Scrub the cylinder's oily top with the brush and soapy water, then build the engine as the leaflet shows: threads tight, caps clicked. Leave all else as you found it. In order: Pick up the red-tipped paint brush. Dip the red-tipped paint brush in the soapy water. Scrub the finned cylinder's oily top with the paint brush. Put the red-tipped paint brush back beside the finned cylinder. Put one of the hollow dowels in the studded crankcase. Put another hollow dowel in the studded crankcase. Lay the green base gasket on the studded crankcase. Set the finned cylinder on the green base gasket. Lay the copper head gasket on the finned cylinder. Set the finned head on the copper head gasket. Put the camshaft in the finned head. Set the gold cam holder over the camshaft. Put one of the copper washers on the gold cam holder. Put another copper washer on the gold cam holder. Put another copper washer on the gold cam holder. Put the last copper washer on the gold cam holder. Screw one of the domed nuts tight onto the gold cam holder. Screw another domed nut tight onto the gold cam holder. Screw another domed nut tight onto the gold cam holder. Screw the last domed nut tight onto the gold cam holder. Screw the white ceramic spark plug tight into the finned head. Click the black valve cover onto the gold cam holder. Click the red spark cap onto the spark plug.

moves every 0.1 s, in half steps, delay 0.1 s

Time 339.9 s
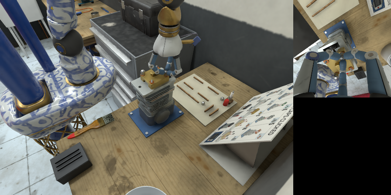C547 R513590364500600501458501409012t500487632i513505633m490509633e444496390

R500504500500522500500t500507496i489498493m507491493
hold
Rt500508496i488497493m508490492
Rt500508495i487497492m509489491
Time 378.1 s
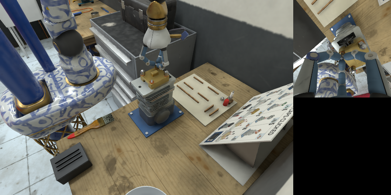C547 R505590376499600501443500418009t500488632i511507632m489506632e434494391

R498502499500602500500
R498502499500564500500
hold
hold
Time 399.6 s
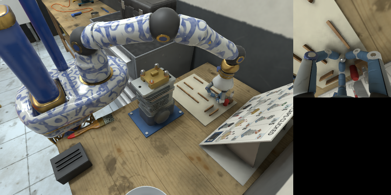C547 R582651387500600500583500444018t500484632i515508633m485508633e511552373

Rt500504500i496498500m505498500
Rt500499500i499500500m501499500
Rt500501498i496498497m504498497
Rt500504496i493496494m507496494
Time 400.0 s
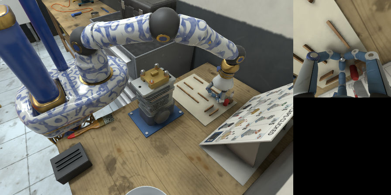C547 R582651387500600500583500444012t500487633i513507633m488507634e511552373

Rt500506496i491495493m509495493
hold
Ri492496495
hold
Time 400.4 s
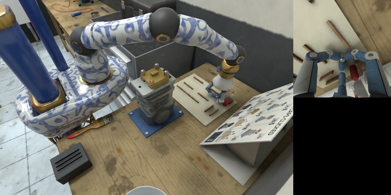C547 R582651387500600500583500444010t500487631i512506631m489506632e511552373

hold
R500488500
R500474500
R500462500
R498454499500498500500
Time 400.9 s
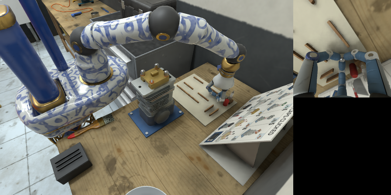C547 R582649387500600500583500444010t500487631i512506632m489506632e510551373

R489442496500490500500
R474432490500476500500
R451422481500452500500
R432416472502432501500e433426451
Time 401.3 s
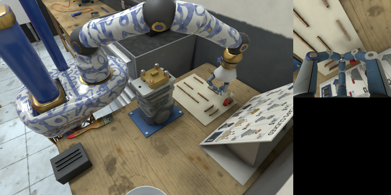C547 R580636386501600500587499451010t500487631i512506632m489506632e506541372

R419412467502420501500e422426447
R413412465501416503500e413428452
R412414466499414502500e411436459
R412418466500412500500e404442465
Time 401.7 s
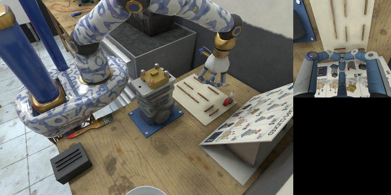C547 R563618379501600500600499506010t500487631i512506632m489506632e489524362

R409420463501410503500e402450471
R407420462501410503500e399456474
R407422462501408503500e395462477
R405424464501406503500e392472480
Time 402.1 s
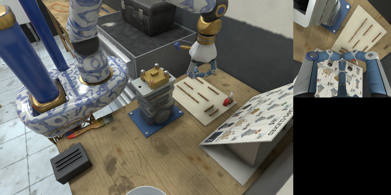C547 R543600372501600500574499567010t500487631i512506632m489506632e467512355

R405430464502404501500e391484477
R404436461500404500500e392500469
R404446461499404502500
R404460461501404503500
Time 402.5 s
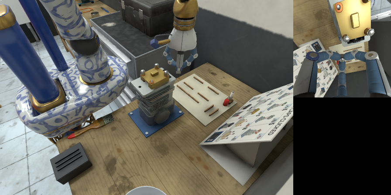C547 R519583362501600499503500600010t500487631i512506632m489506632e436509348

R413488465502412501500
R426516470500426500500
R455530483499454502500
R481532495501482503500
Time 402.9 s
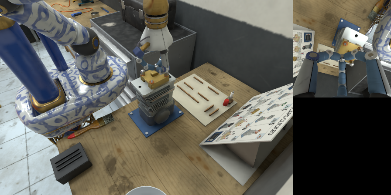C547 R503582356501600500449501586010t500487631i512506632m489506632e422518340

R496522500
hold
R500500500
hold
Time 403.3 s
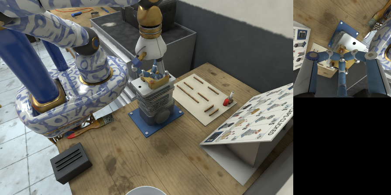C547 R500586355500600500442500582010t500487631i512506631m489506632e421521338

hold
R501506498
R501512496
R501512496500498500500
R499510497
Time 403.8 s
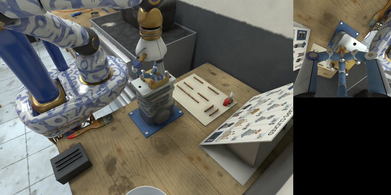C547 R500588354500600500442499582010t500487631i512506631m489506632e421521337

R498510499
R500508500
R502506501
R500506500
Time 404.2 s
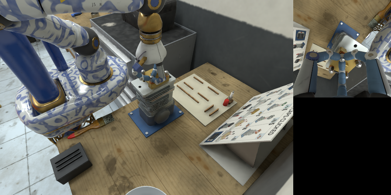C547 R500590354500600500442499581010t500487631i512506631m489506632e421522337

R500504500
hold
hold
R500500500500516500500
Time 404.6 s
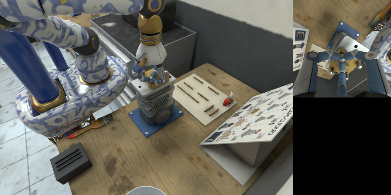C547 R500591354500600500442500581010t500487631i512506632m489506632e421522336

R500500500500534500500
R500500500499552502500
R501500498499568502500
R501500498499588502500
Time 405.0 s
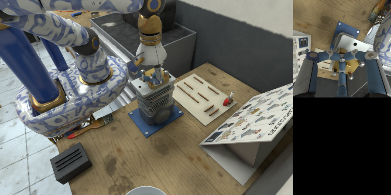C547 R500591354500600500463500593010t500487631i512506632m489506632e421518340

R501500498500606500500
R501500498500612500500
R499498497499612502500
R499498497499614502500
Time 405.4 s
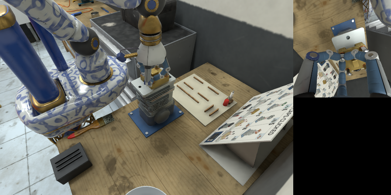C547 R500591354500600500536500593010t500487631i512506632m489506632e422508352

R501500498499614502500
R499500497500612500500
R499498497500612500500
R499500497502614501500e536470585
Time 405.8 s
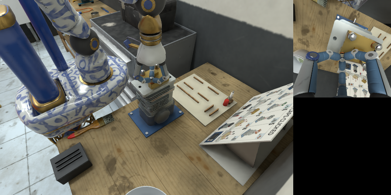C547 R500591354500600500597500523010t500487631i513506632m490507632e428496373

R499500497502612501500e532480568
R499498497499612502500e515492529
R501498498499612502500e502498505
R501500498502612501500e497502492
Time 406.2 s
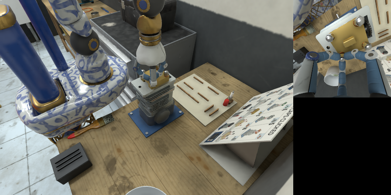C547 R500591354500600500587501451010t500487632i513506632m490506632e432494382

R500500500502614501500e494502493
R500498500500614500500e495502492
R500500500499612502500m507495495e494502493
R501500498502612501500e501500498
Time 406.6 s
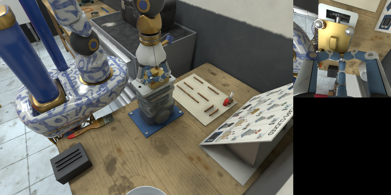C547 R500591354500600500519500402010t500486632i512505632m490506632e431494381

R501498498502612501500e499500497
R501500498499612502500e498502495
R501500498499604502500e500502500
R503498499500566500500
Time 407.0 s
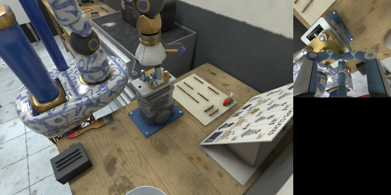C547 R500591354500600500438500421010t500486632i511505632m489505632e431494380

Re500500500
hold
R501500498
Rt500504498i495497497m507497496
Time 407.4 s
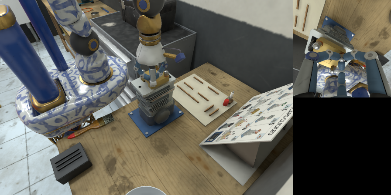C547 R500591355500600500418500443010t500486632i511506632m488505632e431494381

R501494498t500501499i498499499m502499499
R501490498500496500500t500499500i501500500m499500500e487504482
R500490500500488500500t500499500i501501500m499501500e481510467
R500492500500474500500t500498500i502501500m499501499e482512463
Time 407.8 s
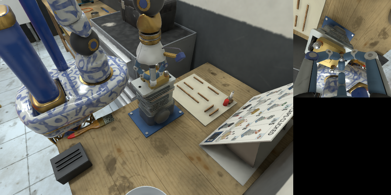C547 R500590354500600500418500442012t500485632i511506632m487506633e430494379

R500496500500438500500t500497500i503502500m498501499
R499500502500404500500i503502500m497502500
R500500500501390498500t500498500
R500500500501388498500i502502500m499502500
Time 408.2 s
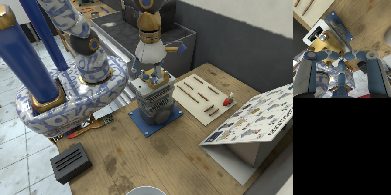C547 R500589354500600500451500413017t500483632i514507632m485507632e425498368

R500500500500388500500e482548418
R500500500500388500500i501501501
R500500500500388500500
R499500502500388500500
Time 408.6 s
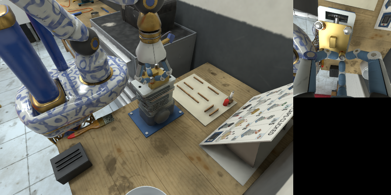C547 R500589354500600500534500406020t500482632i516509632m484509633e421509351

R499500502501388498500e502562434
R502500501501388498500
R502500501500388500500
R502500501500388500500e514560452
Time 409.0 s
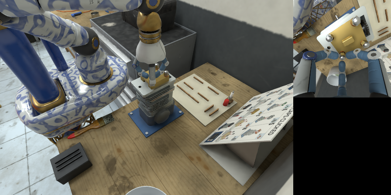C547 R500589354500600501593500464021t500482632i516509633m484509633e420521337

R500500500501388498500
R500500500499388497500e515548467
R502500501498388499500
R502500501500388500500
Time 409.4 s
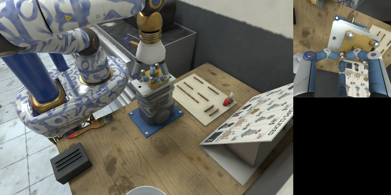C547 R500589354500600501588500547021t500482632i516509633m484509633e423534328

R502500501500388500500
R499500502499388497500e518540481
R499500502499388497500e507514494
R500500500500388500500e499492504
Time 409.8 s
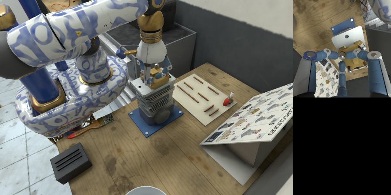C547 R500589354500600500522500598021t500482632i516509633m484509633e427544322

R500500500500388500500e499492504
R499500502501388498500e501506498
R499500502501388498500e501504498
R500500500499396497500e501504498
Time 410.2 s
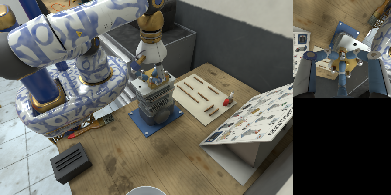C547 R500589354500600500441499581021t500482632i516509633m484509633e427544322

R500500500499436497500e500500500
R500500500500478500500
hold
hold
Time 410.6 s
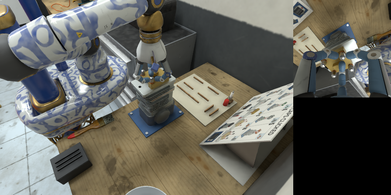C547 R500589354500600500409500542021t500482632i516509633m484509633e428544322

R500498500500502500500t500503500i497498499m502499500
R500498500500504500500t500505500i495497499m504498500
R500500500500510500500i495497500
R500500500500520500500t500504500i496498500m504497500
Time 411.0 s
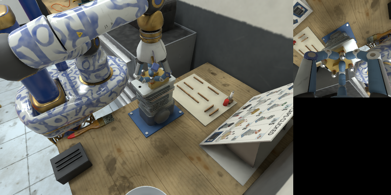C547 R500589354500600500410500543016t500484632i514508632m486508633e428544322

R500500500500556500500t500504500i496498500m504497500
R502500501500592500500t500504500i500501500m504497500
R500500500499610502500t500500499i498499498m502499498
R500502500501614503500t500503497i494497496m505497496
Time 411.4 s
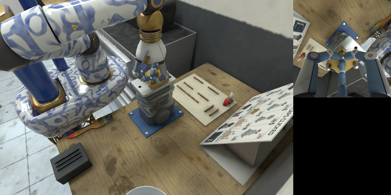C547 R500589354500600500435500576010t500488633i512507633m489506633e425538325

R500502500499614502500
R500500500499612502500
R500500500500612500500e489448545
R499500497500614500500i495496497
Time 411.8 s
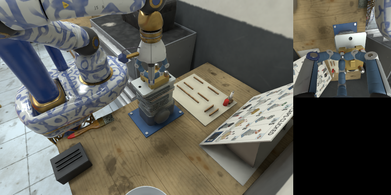C547 R500589354499600500515500599009t500487632i511507632m489505632e422524335

R499502497499614502500t500504497i494496496m506498496
R500502500499612502500t500505497i493495495m507497495
R498500499500612500500m508497495
R498500499502612501500t500506496i492494494
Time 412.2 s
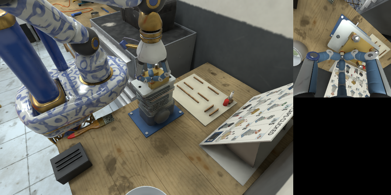C547 R500589354499600500585501553009t500487632i511507632m489505632e421512347

R498500499501614503500m509496494
R498500499499614502500
R500500500499612502500
R501500498499612502500
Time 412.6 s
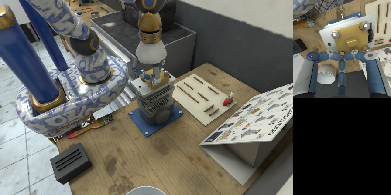C547 R500589354499600501595501470009t500488632i511507632m489505632e424501363

R501500498499612502500
R501500498500612500500e517484545
R500500500500612500500e498498506
R500500500500612500500e496502494
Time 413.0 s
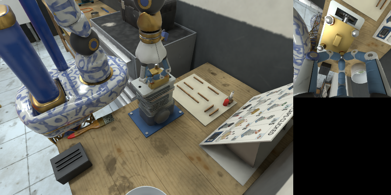C547 R500589354500600501539501408009t500487632i511506632m489505632e429495378

R501500498499612502500e500500500
R501500498499612502500e502500501
R503500499502612501500e498502495
R503500499502604501500e495504490
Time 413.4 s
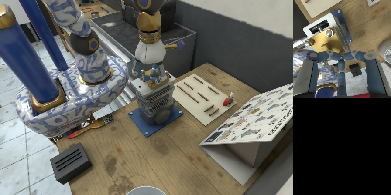C547 R500590355500600500456500410009t500487632i511506632m489505632e429495378

R503500499499564502500e497504492
R503500499499522502500i493493494m509498494
R501500498500502500500
hold
